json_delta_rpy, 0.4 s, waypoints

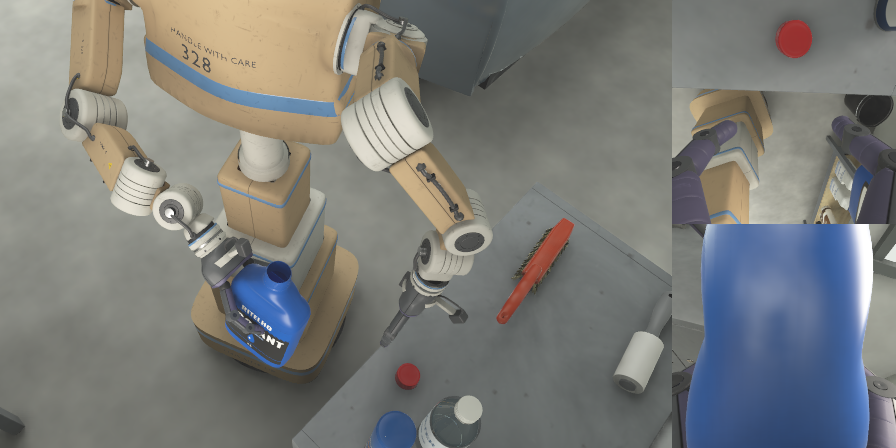R 441 242 210, 29 81 -52, 96 -22 18, 59, tips 0 -43 146, 0 33 146. L 334 450 134, 15 -12 -98, 96 -22 18, 83, tips 0 50 146, 0 -49 147. Camera 752 446 1137, -48 -16 -86, -38 92 5

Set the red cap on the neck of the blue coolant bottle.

{"right": {"position": {"x": 1.0, "y": -1.1, "z": 2.1}, "rotation": {"roll": -0.5, "pitch": 0.0, "yaw": 0.0}, "grip": 0.35, "thumb": {"thumb_x": 0.0, "thumb_y": 33.1, "thumb_z": -7.7}, "index": {"index_x": 0.0, "index_y": -44.8, "index_z": -19.0}}, "left": {"position": {"x": 54.8, "y": 51.0, "z": -71.4}, "rotation": {"roll": 6.9, "pitch": 8.5, "yaw": 18.5}, "thumb": {"thumb_x": 0.0, "thumb_y": 0.2, "thumb_z": 0.0}, "index": {"index_x": 0.0, "index_y": -0.2, "index_z": 0.0}}}
